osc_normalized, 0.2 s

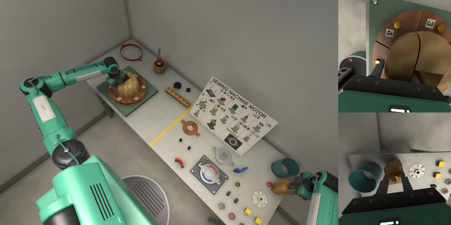R 704 -514 130, 0 0 -100, -99 -15 0, 34. L 485 587 85, 0 0 -100, 100 0 0, 56. Base. Camera 204 -102 1015, 36 31 -88, 70 -71 4

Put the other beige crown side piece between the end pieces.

[0.000, 0.000, 0.000, -0.003, 0.002, 0.000, 0.94, 0.002, -0.003, -0.005, 0.000, 0.000, 0.000, -0.14, 0.000, 0.000, 0.000]
